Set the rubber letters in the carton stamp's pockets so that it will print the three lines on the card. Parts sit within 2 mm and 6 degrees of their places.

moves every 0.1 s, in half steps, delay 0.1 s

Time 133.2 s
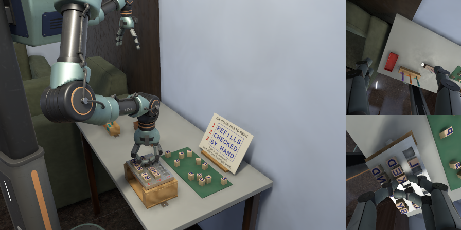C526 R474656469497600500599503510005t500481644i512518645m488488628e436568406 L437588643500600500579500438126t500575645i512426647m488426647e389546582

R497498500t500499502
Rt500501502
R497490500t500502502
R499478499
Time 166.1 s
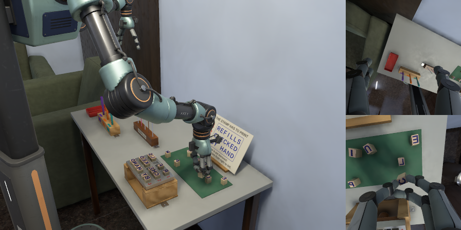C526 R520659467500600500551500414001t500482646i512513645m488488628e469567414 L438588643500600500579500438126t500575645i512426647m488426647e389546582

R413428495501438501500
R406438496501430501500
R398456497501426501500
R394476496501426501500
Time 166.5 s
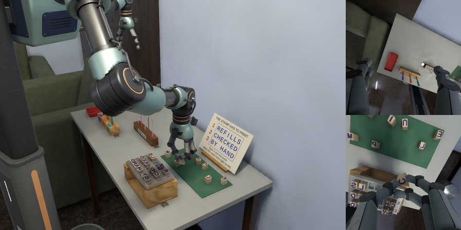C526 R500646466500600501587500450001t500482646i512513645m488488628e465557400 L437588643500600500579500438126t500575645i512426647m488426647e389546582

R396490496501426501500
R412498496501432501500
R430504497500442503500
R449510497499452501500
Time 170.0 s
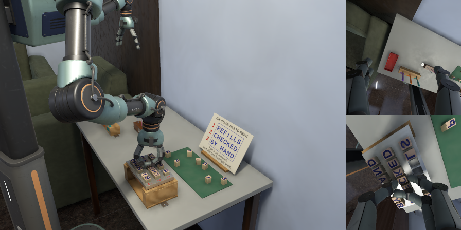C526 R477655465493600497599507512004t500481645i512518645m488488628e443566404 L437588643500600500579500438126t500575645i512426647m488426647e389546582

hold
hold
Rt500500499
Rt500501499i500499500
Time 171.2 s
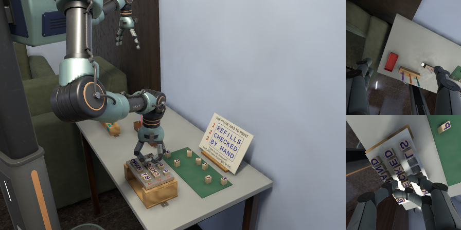C526 R479650465493600497599507512005t500480645i512518646m488488628e447564402 L437588643500600500579500438126t500575645i512426647m488426647e389546582

R577484502501496499500
R599500503503496497500
R611508505503496497500
R615514504501496496500
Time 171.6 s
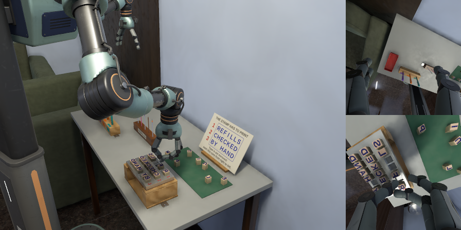C526 R499649466495600498599506515005t500481645i512518646m488488628e464561404 L438588643500600500579500438126t500575645i512426647m488426647e389546582

R613524502501494496500
R611532503501494496500
R608536503503494494500
R608536503
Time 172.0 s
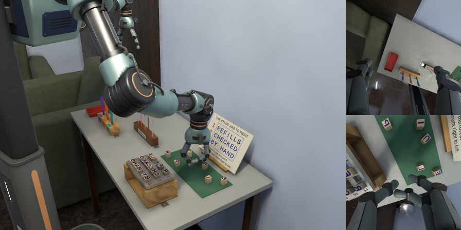C526 R524656467497600499598503519005t500481645i512518646m488488628e474566416 L437588643500600500579500438126t500575645i512426647m488426647e389546582

R602534503501496496500
R585532504501496496500
R565530502501496496500
R544526499501496496500
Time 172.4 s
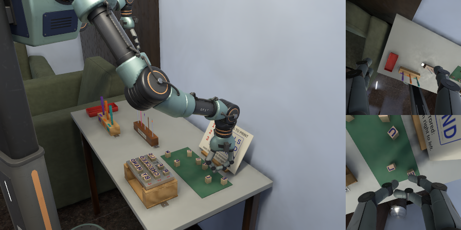C526 R544664468499600500598501522005t500481645i512518646m488488628e483569433 L438588643500600500579500438126t500575645i512426647m488426647e389546582

R515520498
R501514499
hold
hold
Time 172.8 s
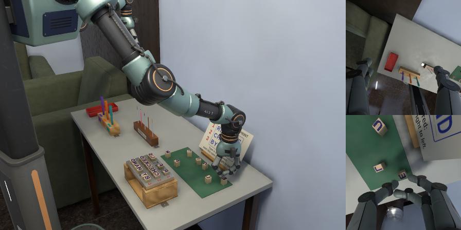C526 R547667468500600501597500523005t500481645i512518646m488488628e484569438 L437588643500600500579500438126t500575645i512426647m488426647e389546582

hold
hold
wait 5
R496502502
R496508502
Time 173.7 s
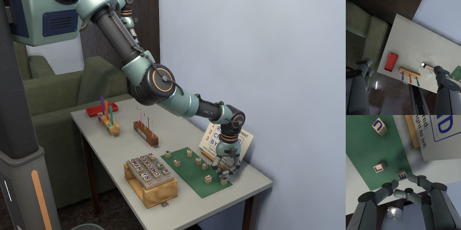C526 R547668468500600500597500523005t500481645i512518646m488488628e484569438 L437588643500600500579500438126t500575645i512426647m488426647e389546582

R499518501
R499522501
R499516501
R499510501
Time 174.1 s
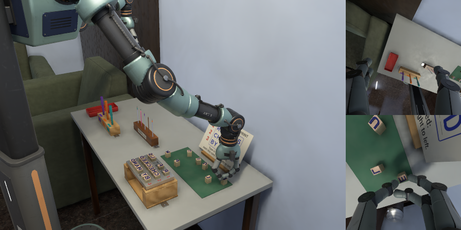C526 R546672469500600500597500523005t500481645i512518646m488488628e485570443 L437588643500600500579500438126t500575645i512426647m488426647e389546582

hold
hold
hold
R499496499
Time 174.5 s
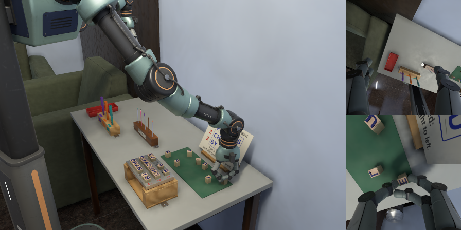C526 R547673469500600500597500523005t500481645i512518646m488488628e485570444 L437588643500600500579500438126t500575645i512426647m488426647e389546582

hold
R501496499
hold
hold
hold
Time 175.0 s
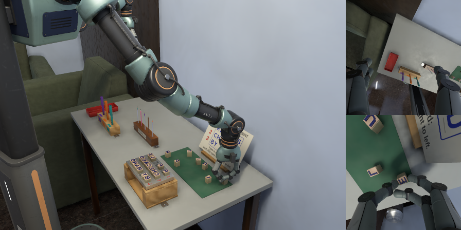C526 R547673469500600500597500523005t500481645i512518646m488488628e485569444 L437588643500600500579500438126t500575645i512426647m488426647e389546582

Ri500493498
hold
Ri500494498
Ri500494498
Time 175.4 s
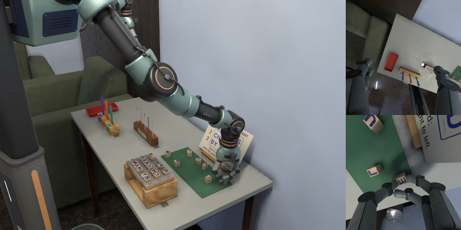C526 R547673469500600500597500523003t500481645i512514645m488488628e485569444 L437588643500600500579500438126t500575645i512426647m488426647e389546582

Ri500493498
Rt500502500i500494498
Rt500504500
Rt500505499
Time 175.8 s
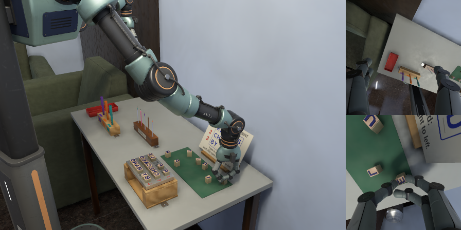C526 R547673469500600500597500523003t500480646i512512645m488488628e485569444 L437588643500600500579500438126t500575645i512426647m488426647e389546582

Rt500507499
hold
hold
hold
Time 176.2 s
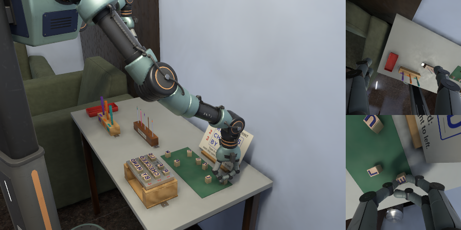C526 R547673469500600500597500523002t500482646i512513645m488488628e485569444 L437588643500600500579500438126t500575645i512426647m488426647e389546582

hold
hold
R497498500
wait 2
R497488500
R497472500
R493454499
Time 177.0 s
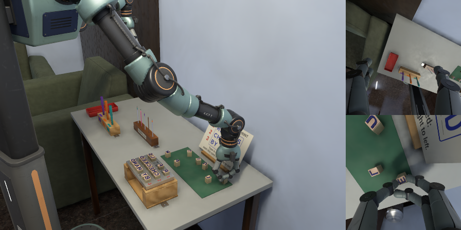C526 R547670469500600500597500523002t500482646i512513645m488488628e485569441 L438588643500600500579500438126t500575645i512426647m488426647e389546582

R481442497500502500500
R459442492
R431448489499504501500
R410454489500506503500
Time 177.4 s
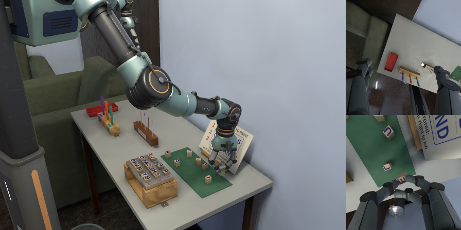C526 R539659467500600500598500521002t500482646i512513645m488488628e480567425 L438588643500600500579500438126t500575645i512426647m488426647e389546582

R399456490
R396458490500504503500
R395458489500506503500
R397462488500506503500
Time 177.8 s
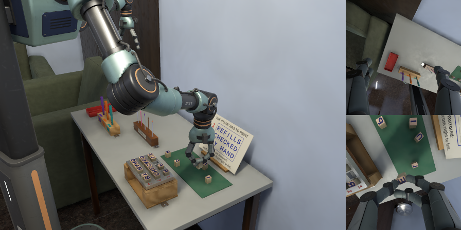C526 R516650465499600500598501517002t500482646i512513645m488488628e473559407 L437588643500600500579500438126t500575645i512426647m488426647e389546582

R400468488500506503500
R405478489500506503500
R415490490500504503500
R433500491500504503500
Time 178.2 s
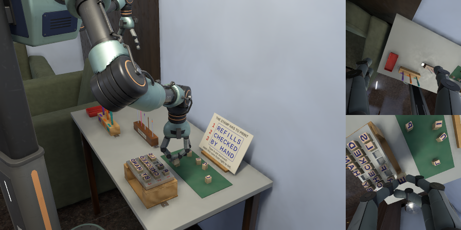C526 R496645462498600500599502513002t500482646i512513645m488488628e467553397 L437588643500600500579500438126t500575645i512426647m488426647e389546582

R453508495500504503500
R474514499
R490516499499500501500
hold
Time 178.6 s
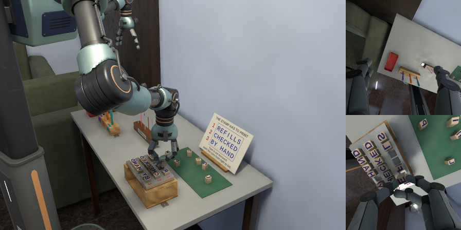C526 R490648462496600499599504512002t500482646i512513645m488488628e460556397 L437588643500600500579500438126t500575645i512426647m488426647e389546582

R499502499
hold
hold
hold
R499502499500502503500
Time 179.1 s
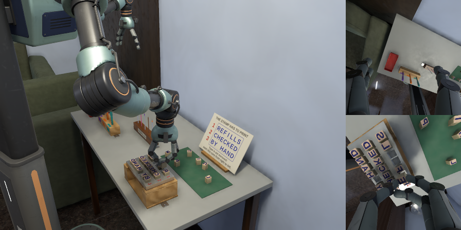C526 R490649462496600499599504512002t500482646i512513645m488488628e460556397 L437588643500600500579500438126t500575645i512426647m488426647e389546582

R500508497499504504500
R499512499
R499516499
R497518497500500500500
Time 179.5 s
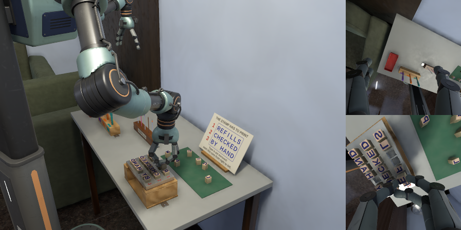C526 R490651461494600499599506510002t500482646i512513645m488488628e459559399 L437588643500600500579500438126t500575645i512426647m488426647e389546582

R496516499
R497512500
R499512499
R499506499
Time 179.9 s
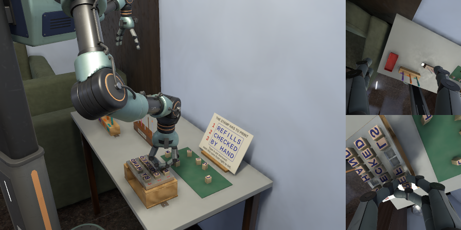C526 R490655461494600499599506510002t500482646i512513645m488488628e456561401 L437588643500600500579500438126t500575645i512426647m488426647e389546582

hold
hold
Rt500498499i500503500
Rt500497499
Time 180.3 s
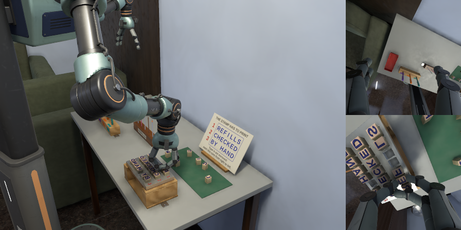C526 R490655461494600499599506510002t500482646i512513645m488488628e456561401 L437588643500600500579500438126t500575645i512426647m488426647e389546582

Rt500497499
Rt500497499i500503499
Rt500499499i500503500
Rt500500499i500502500
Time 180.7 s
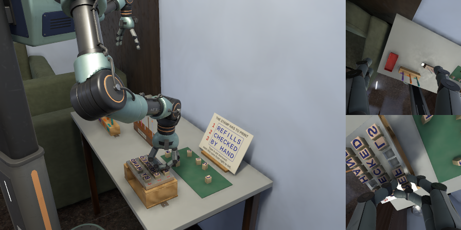C526 R490655461494600499599506510005t500480645i512517645m488488628e456561401 L437588643500600500579500438126t500575645i512426647m488426647e389546582

Rt500502501
Rt500503501
hold
Rt500500501i500500501
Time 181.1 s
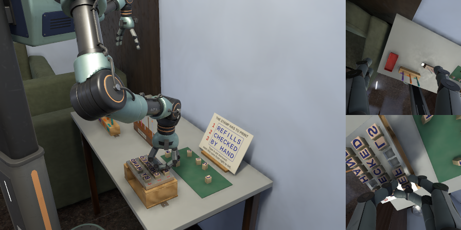C526 R490655461494600499599506510004t500482645i512518645m488488628e456561401 L437588643500600500579500438126t500575645i512426647m488426647e389546582

hold
hold
Rt500500499
R499496499
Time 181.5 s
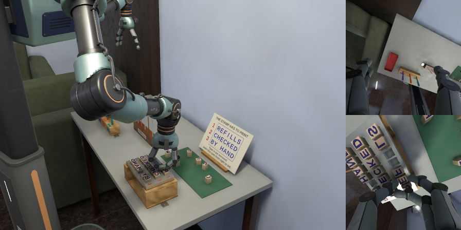C526 R490655461494600499599506510005t500481646i512518646m488488628e456561401 L437588643500600500579500438126t500575645i512426647m488426647e389546582

R499484499
R500472500
R513468504
R532468507t500500501
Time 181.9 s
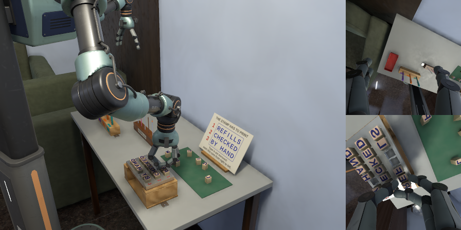C526 R490651461494600499599506510005t500481645i512518646m488488628e460558399 L437588643500600500579500438126t500575645i512426647m488426647e389546582

R562484512501498499500i500500501
R587504519501496496500
R603528523501496496500
R602544522501496496500
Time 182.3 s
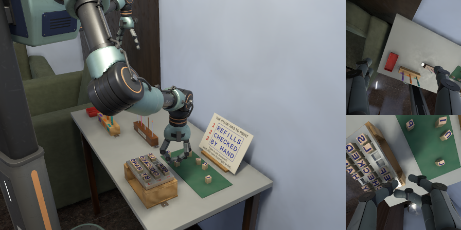C526 R506650465496600499599505512005t500481646i512518647m488488628e469561406 L437588643500600500579500438126t500575645i512426647m488426647e389546582

R596548522501496493500
R585546520501496493500
R569544516501496496500
R550538510501496496500
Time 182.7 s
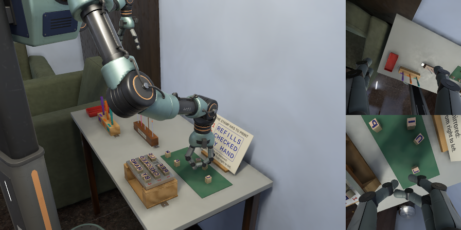C526 R527661470498600500599502515005t500481646i512518647m488488628e474570423 L437588643500600500579500438126t500575645i512426647m488426647e389546582

R526528504
R506520503
hold
hold
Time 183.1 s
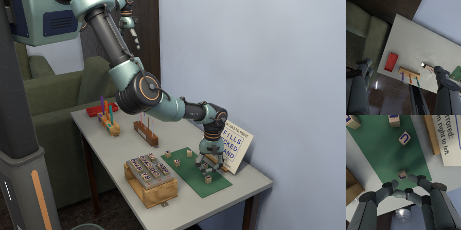C526 R532667471499600500599501516005t500481646i512518647m488488628e475572429 L438588643500600500579500438126t500575645i512426647m488426647e389546582

R497498497
R499498499
hold
hold
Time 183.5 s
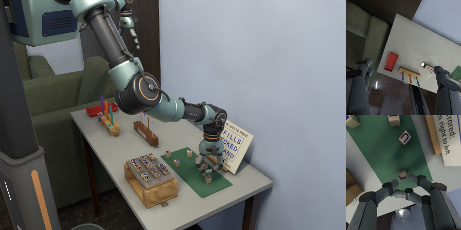C526 R532667471500600500599500516005t500481646i512518647m488488628e475572429 L437588643500600500579500438126t500575645i512426647m488426647e389546582

hold
R497504500
R499510499500502500500
R499516499
R499522499
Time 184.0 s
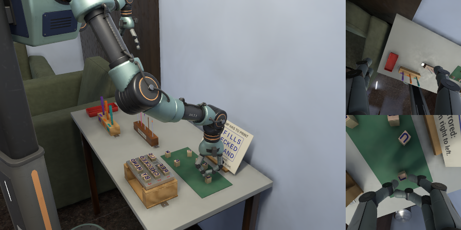C526 R532669471500600500599500515005t500481646i512518647m488488628e475572431 L437588643500600500579500438126t500575645i512426647m488426647e389546582

R500518500
R501510501
R499504501t500500499
hold
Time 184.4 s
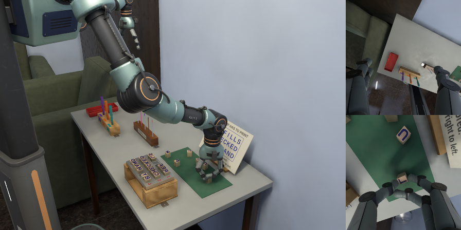C526 R532673471500600500599500515005t500481646i512518647m488488628e475573434 L437588643500600500579500438126t500575645i512426647m488426647e389546582

hold
hold
Ri500497501
Ri500493498
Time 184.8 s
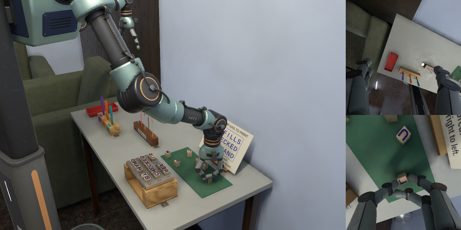C526 R532673471500600500599500515005t500481645i512518647m488488628e475573434 L437588643500600500579500438126t500575645i512426647m488426647e389546582

Ri500493498
Ri500493498
Rt500501501i500493497
Rt500502501i500493497
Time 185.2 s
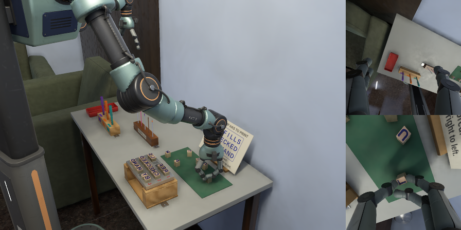C526 R532673471500600500599500515003t500480646i512512646m488488628e475573434 L437588643500600500579500438126t500575645i512426647m488426647e389546582

Rt500504500
Rt500506499
Rt500507498
Rt500507497
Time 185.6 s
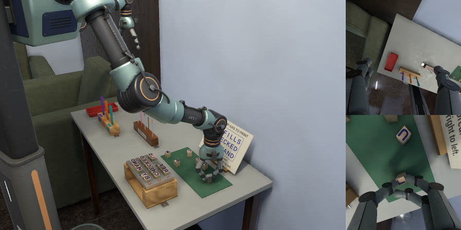C526 R532673471500600500599500515002t500480646i512512645m488488628e475573434 L437588643500600500579500438126t500575645i512426647m488426647e389546582

hold
hold
R499484499
R497468500
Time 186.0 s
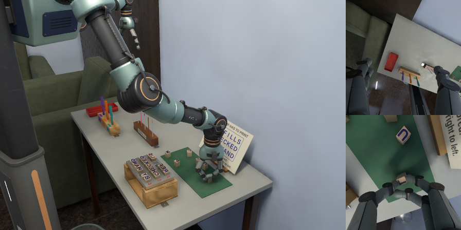C526 R532672471500600500599500515002t500482645i512513645m488488628e475573433 L437588643500600500579500438126t500575645i512426647m488426647e389546582

R490450499
R477438498
R450436501
R424440504499502501500
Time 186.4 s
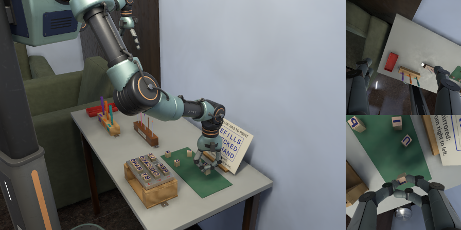C526 R527660471500600500599500515002t500482645i512513645m488488628e473569422 L438588643500600500579500438126t500575645i512426647m488426647e389546582

R404442505
R397446507499502504500
R393450509500504506500
R393456509
